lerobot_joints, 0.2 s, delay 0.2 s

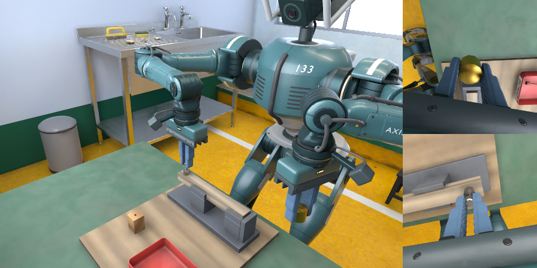R joints 93 29 -89 106 -86 92 -102, 417 -77 138, 0 0 -100, -2 -100 0, 10. L joints 99 58 -88 112 98 -97 129, 418 249 182, 0 0 -100, 96 -28 0, 29. Torso joints 247. Base. Camera 851 422 563, -62 -64 -46, -72 69 2
{"right_j1.pos": 93.2, "right_j2.pos": 29.4, "right_j3.pos": -89.2, "right_j4.pos": 106.1, "right_j5.pos": -86.5, "right_j6.pos": 91.6, "right_j7.pos": -102.3, "right_grip.pos": 10, "left_j1.pos": 98.8, "left_j2.pos": 57.8, "left_j3.pos": -87.9, "left_j4.pos": 112.1, "left_j5.pos": 97.9, "left_j6.pos": -97.1, "left_j7.pos": 128.7, "left_grip.pos": 27, "t1.pos": 246.7, "forward.pos": 0.0, "left.pos": 0.0, "turn_left.pos": 0.0}

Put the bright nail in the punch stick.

{"right_j1.pos": 92.0, "right_j2.pos": 29.5, "right_j3.pos": -90.1, "right_j4.pos": 106.7, "right_j5.pos": -88.3, "right_j6.pos": 90.4, "right_j7.pos": -101.9, "right_grip.pos": 23, "left_j1.pos": 98.8, "left_j2.pos": 57.8, "left_j3.pos": -87.9, "left_j4.pos": 112.1, "left_j5.pos": 97.9, "left_j6.pos": -97.1, "left_j7.pos": 128.8, "left_grip.pos": 0, "t1.pos": 246.7, "forward.pos": -0.1, "left.pos": 0.2, "turn_left.pos": 0.0}
